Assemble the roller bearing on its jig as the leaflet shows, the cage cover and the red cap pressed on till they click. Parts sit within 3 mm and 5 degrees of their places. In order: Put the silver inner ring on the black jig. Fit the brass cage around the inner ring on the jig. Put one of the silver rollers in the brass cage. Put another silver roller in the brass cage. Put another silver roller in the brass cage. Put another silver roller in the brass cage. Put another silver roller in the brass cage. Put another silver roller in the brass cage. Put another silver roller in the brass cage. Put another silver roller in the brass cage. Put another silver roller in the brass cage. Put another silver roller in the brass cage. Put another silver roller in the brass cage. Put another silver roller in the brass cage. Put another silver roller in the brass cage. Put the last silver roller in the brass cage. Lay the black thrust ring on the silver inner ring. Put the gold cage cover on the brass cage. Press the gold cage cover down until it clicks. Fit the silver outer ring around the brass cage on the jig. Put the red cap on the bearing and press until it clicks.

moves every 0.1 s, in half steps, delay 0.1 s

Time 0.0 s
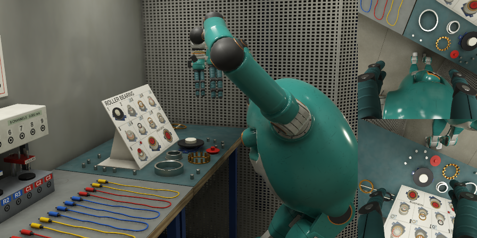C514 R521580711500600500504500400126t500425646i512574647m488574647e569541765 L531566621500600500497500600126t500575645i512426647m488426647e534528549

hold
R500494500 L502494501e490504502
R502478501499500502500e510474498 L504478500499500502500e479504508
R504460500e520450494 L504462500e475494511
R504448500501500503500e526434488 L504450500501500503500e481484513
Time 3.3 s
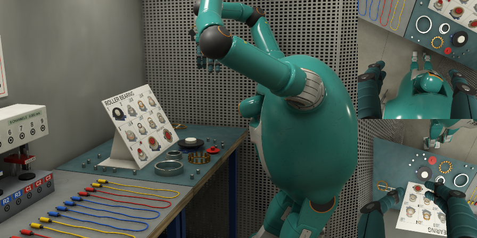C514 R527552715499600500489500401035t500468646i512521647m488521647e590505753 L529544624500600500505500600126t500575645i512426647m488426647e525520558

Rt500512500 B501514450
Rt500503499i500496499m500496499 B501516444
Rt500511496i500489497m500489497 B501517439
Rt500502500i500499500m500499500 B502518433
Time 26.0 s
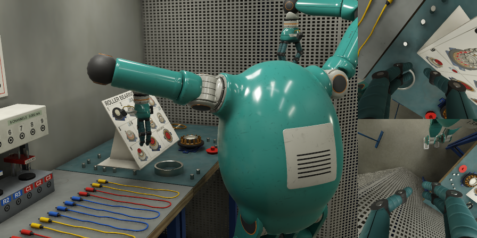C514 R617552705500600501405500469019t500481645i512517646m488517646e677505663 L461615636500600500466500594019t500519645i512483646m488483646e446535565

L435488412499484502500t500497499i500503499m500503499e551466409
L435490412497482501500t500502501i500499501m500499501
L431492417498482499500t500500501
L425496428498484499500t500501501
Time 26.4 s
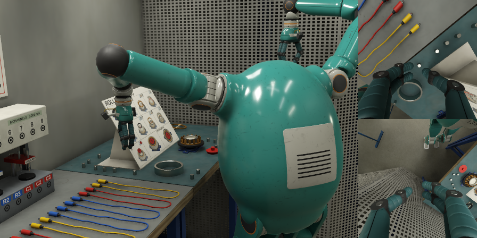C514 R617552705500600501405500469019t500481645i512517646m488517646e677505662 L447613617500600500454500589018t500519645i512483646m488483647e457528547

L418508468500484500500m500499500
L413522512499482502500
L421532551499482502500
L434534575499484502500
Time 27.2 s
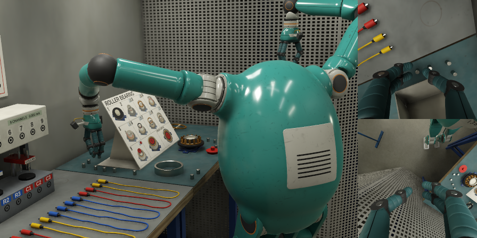C514 R617552705500600501405500469019t500481645i512517646m488517646e677505662 L416624636501600499433501574019t500519645i512483647m488482647e443540571

L454534576501484503500
L462530564501484503500e484536572
L472526546501490503500e492522556
L482520529
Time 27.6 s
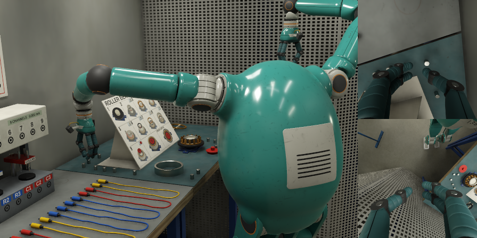C514 R616552705500600501405500470019t500481645i512517646m488517646e677506663 L408631650500600499426501567019t500519645i512483647m488482647e439549587

L491510514
L498504504500500500500
hold
hold
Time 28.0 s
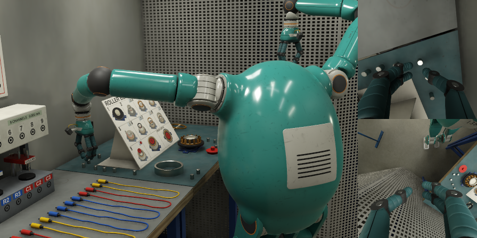C514 R617552705500600501405500469019t500481645i512517646m488517646e677506663 L406633652500600500425500567019t500519645i512483647m488482647e439550589

L486502498
L474506494502500501500
L482518496
L494526499
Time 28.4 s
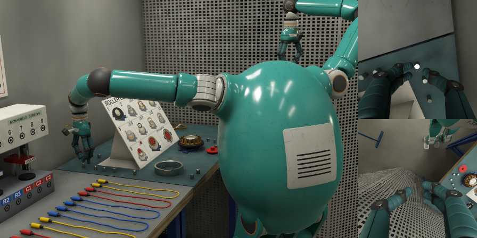C514 R617552705500600501405500469019t500481645i512517646m488517646e677506663 L403634651500600500425500567019t500519645i512483647m488482647e439551590

L500528500
L500524500
L500520500
L500516500
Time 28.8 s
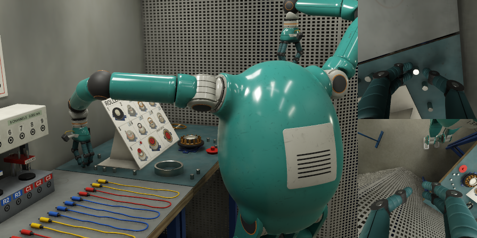C514 R617552705500600501405500469019t500481645i512517646m488517646e677506663 L403640651500600500425500567019t500519645i512483647m488482647e438553591

L500510500
hold
Li500499500
hold
L500502500
L500496500
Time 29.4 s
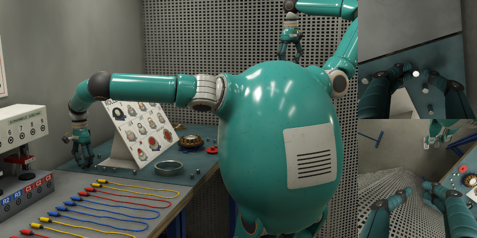C514 R617552705500600501405500469019t500481645i512517646m488517646e677506663 L403641651500600500425500567019t500519645i512483646m488482646e438554591

L500490500
L500490500
hold
hold
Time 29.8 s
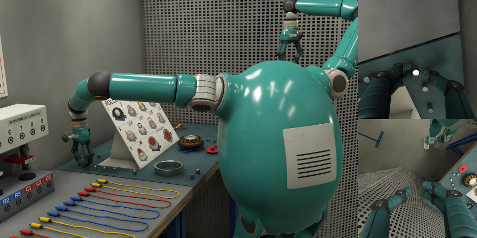C514 R617552705500600501405500469019t500481645i512517646m488517646e677506663 L403639651500600500425500567020t500519645i512482646m488482646e438553591

Lt500495500i500505500m500505500
hold
Lt500495500i500505500m500505500
Lt500495500i500505500m500505500
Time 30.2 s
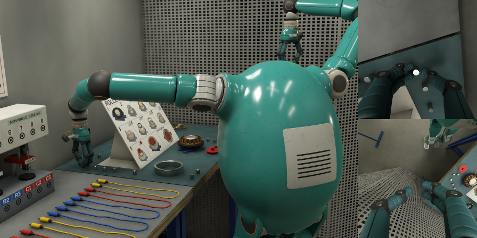C514 R617552705500600501405500469019t500481645i512517646m488517646e677506663 L403639651500600500425500567010t500514645i512487647m488487647e438553591

Lt500495500i500505500m500505500
Lt500495500i500505500m500505500
Lt500501500i500505500m500500499
Lt500501499i500505500m500500499
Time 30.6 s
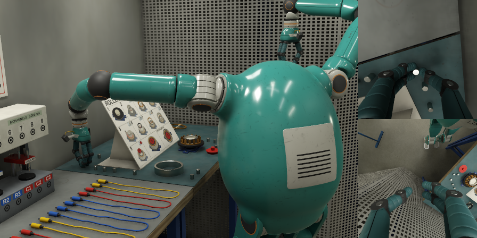C514 R617552705500600501405500469019t500481645i512517646m488517646e677506663 L403639651500600500425500567005t500512646i512491647m488489647e438553591

Lt500495498i500502499m500504499
Lt500490497i500502498m500507498
hold
Li500503498
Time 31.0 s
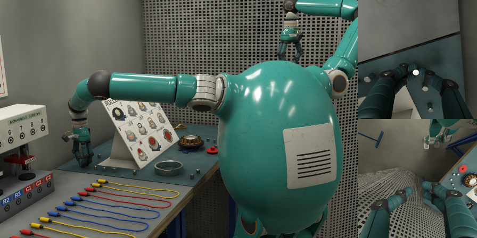C514 R617552705500600501405500469019t500481645i512517646m488517646e677506663 L403639651500600500425500567002t500510646i512492646m488489647e438553591

Lt500494497i500504498
Lm500507497
Lm500508497
hold
Lt500493497
L500496500
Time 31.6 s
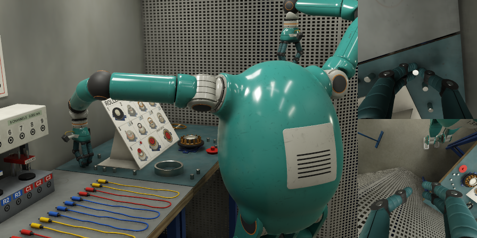C514 R617552705500600501405500469019t500481645i512517646m488517646e677506663 L403639651500600500425500567002t500510645i512493646m488489647e438553591

L500488500
L510476492t500492497
L528464473m500508497
L546456453i500504499
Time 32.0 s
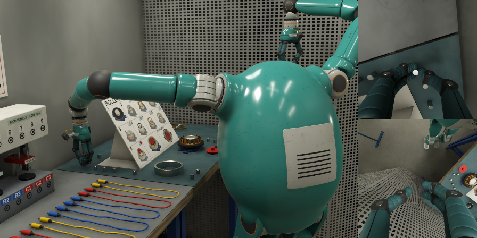C514 R616552705500600501405500469019t500481645i512517646m488517646e677506663 L405636650500600500426500567002t500510645i512492646m488489647e439550586

L561456440m500509497
L569458433i500505498
L572462430t500491496
L572464430m500510496
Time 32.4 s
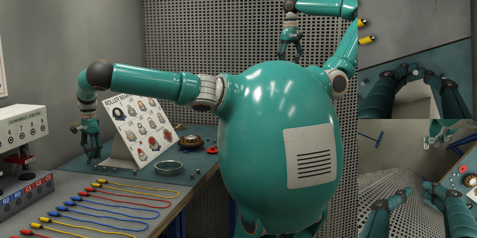C514 R617552705500600501405500469019t500481645i512517646m488517646e677506663 L418626636499600501426499567001t500510645i512493646m488489647e444539568

L574464431
L578464441
L587466459
L589474493e516492474
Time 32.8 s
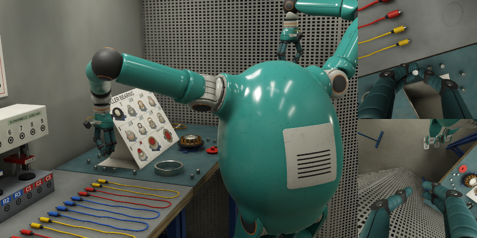C514 R617552705500600501405500469019t500481645i512517646m488517646e677505663 L435618623499600501425499567001t500510645i512494646m488489647e453530554

L586486533
L579498563i500503499
L571506579
L565506588
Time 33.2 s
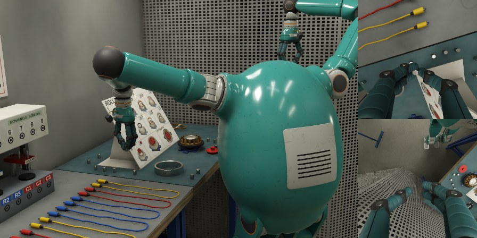C514 R617552705500600501405500469019t500481645i512517646m488517646e677505662 L453616631499600500426499567001t500510645i512494646m488489647e447534562

L562506589
L563506587
L563506587t500496498i500499500m500507497
L563506587e488532611
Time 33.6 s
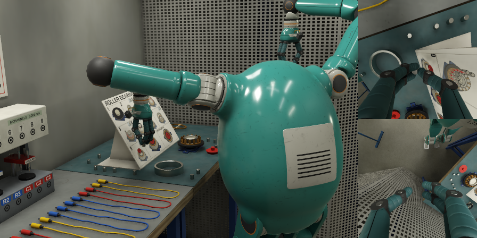C514 R617552705500600501405500469019t500481645i512517646m488517646e677505662 L467617650500600500426500567000t500509645i512495645m488489647e440544585

L563506587m500508497e500526615
L564506585
L564506585
L563506587
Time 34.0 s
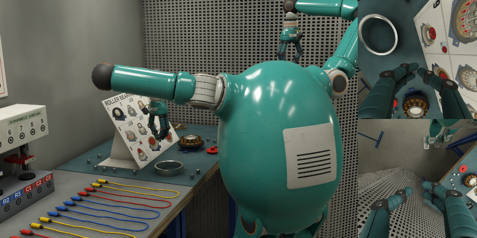C514 R617552705500600501405500469019t500481645i512517646m488517646e677505662 L481618669500600500426500567000t500509645i512494645m488489647e442550610

L563506587
L562508584
L562508584
L562506584
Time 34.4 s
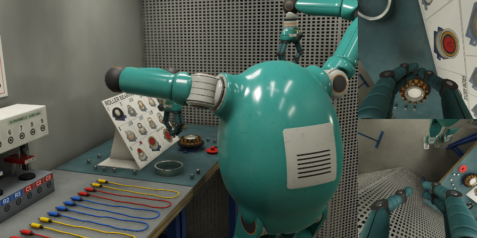C514 R617552705500600501405500469019t500481645i512517646m488517646e677505663 L497620690500600499426500567000t500509645i512494645m488489647e451555632

L562506584
L559508578t500495498m500509496
L550508567t500494498m500510496
L539510553t500493497i500501500m500511495
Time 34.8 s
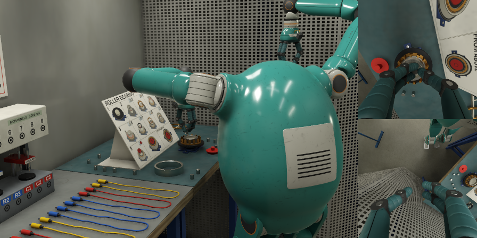C514 R617552705500600501405500469019t500481645i512517646m488517646e677505663 L509622705500600499426500567000t500509645i512494645m488489647e464558649

L527512537
L515510520t500495498i500500501m500510496
L505504509t500496499i500499501m500509497
hold
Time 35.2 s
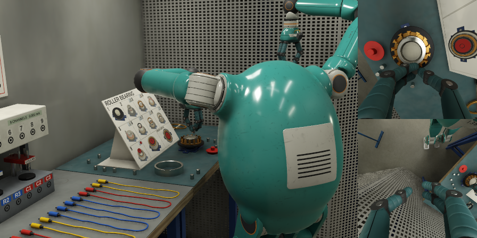C514 R617552705500600501405500469019t500481645i512517646m488517646e677505663 L514624712500600500426500567000t500509645i512494646m488489647e469560653

Lm500509496
hold
L501504498
L503508499e502496501
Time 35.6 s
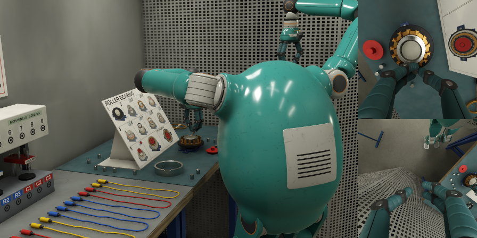C514 R617552705500600501405500469019t500481645i512517646m488517646e677505663 L514624712500600500426500567000t500509645i512494646m488489647e469560653

L502514501
L502516501
L500516500
hold
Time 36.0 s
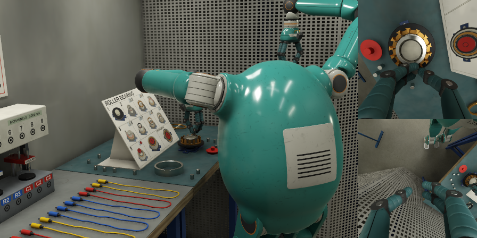C514 R617552705500600501405500469019t500481645i512517646m488517646e677505662 L514627712500600500426500567000t500509645i512495646m488489647e469560653

hold
hold
Lt500498499m500504498
Lt500499500i500499500m500501500
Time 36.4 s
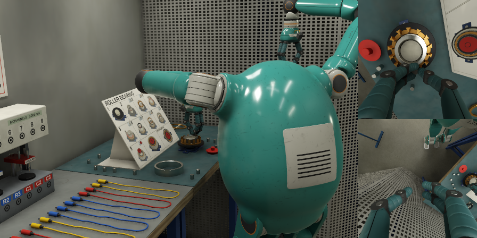C514 R617552705500600501405500469019t500481645i512517646m488517646e677505662 L514627712500600500426500567000t500509645i512495646m488489647e469560653

L500498500t500502500i500498500m500499500
Lt500503500i500497500m500498500
Lt500504499i500495500m500497499
Lt500508500i500489501m500493499
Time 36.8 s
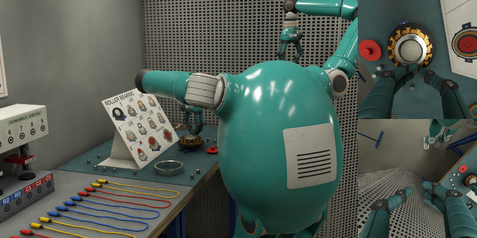C514 R617552705500600501405500469019t500481645i512517646m488517646e677505662 L514627712500600500426500567006t500512645i512493645m488485647e469560653

Li500487501m500493499
Li500491501m500497500
Li500497501m500501500
hold
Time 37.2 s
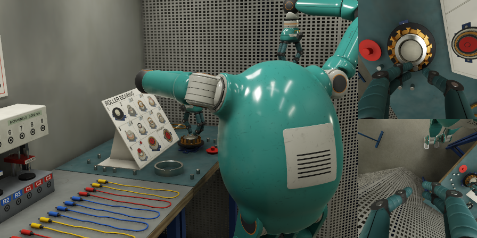C514 R617552705500600501405500469019t500481645i512517646m488517646e677505662 L514627712500600500426500567020t500519646i512482647m488482647e469560653

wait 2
L500490500
L497478497500498500500
L490464480501486498500
L479456459502476496500
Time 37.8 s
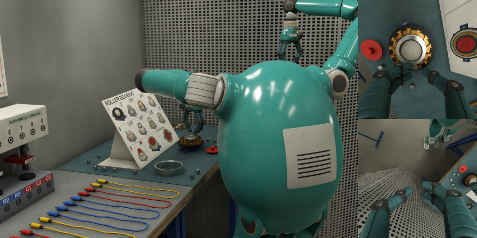C514 R617552705500600501405500469019t500481645i512517646m488517646e677505662 L513622711500600500423500563019t500519646i512482647m488482647e467558651

L467464438503468495500
L460482420503464495500
L455496413501464494500
L454502415500464496500
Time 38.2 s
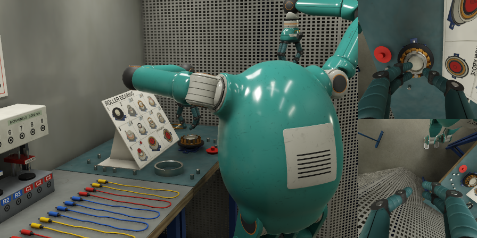C514 R616552705500600501405500469019t500481645i512517646m488517646e677505662 L506617697503600503411502545019t500519646i512482647m488482647e454554637

L454504415500464496500
L455502413501464494500
L455502413499464493500
L455502413499464493500
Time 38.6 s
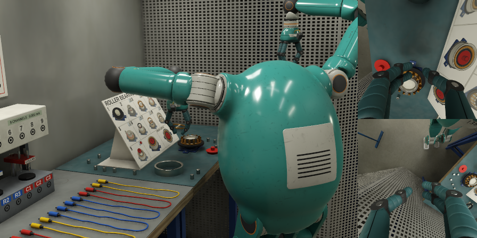C514 R617552705500600501405500469019t500481645i512517646m488517646e677505662 L496618678506600505402505518019t500519646i512482647m488482647e443552616

L455502413499464493500
L455504413499464493500
L455504413499466493500
L455502413497466492500
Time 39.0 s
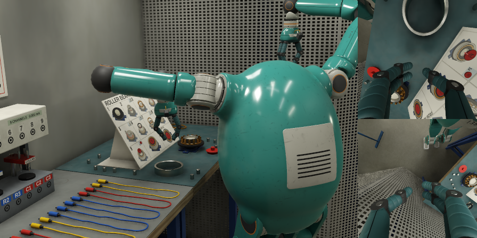C514 R617552705500600501405500469019t500481645i512517646m488517646e677505662 L485619656510599507401511488019t500519646i512482647m488482647e439546590

L454502415497464492500
L454502415497464492500
L454502415496464494500
L451502416496466494500
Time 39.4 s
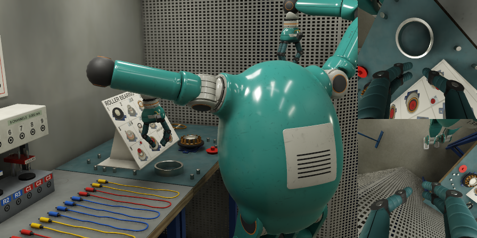C514 R616552705500600501405500469019t500481645i512517646m488517646e677505662 L476619640513599508408516464019t500519646i512482647m488482647e446536565

L441504424497466492500e550460415
L428504438497464492500
L416504463497464492500
L407506486495464491500
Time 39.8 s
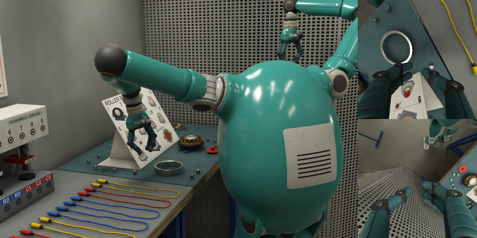C514 R617552705500600501405500469019t500481645i512517646m488517646e677505662 L462620625517598511422520440019t500519646i512482647m488482647e455529551

L404506506495466491500
L404506522495466491500
L406506527494464493500
L408504528494464493500
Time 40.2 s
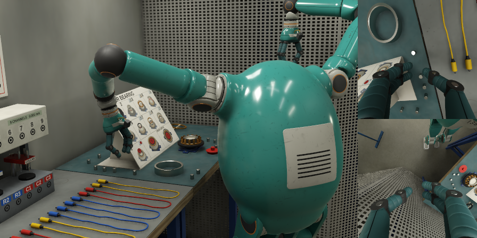C514 R617552705500600501405500469019t500481645i512517646m488517646e677505662 L441621627521597512442522421019t500519646i512482647m488482647e450532557

L408504528495466491500
L407506530495466491500
L407506530494464493500
L408506532494464493500
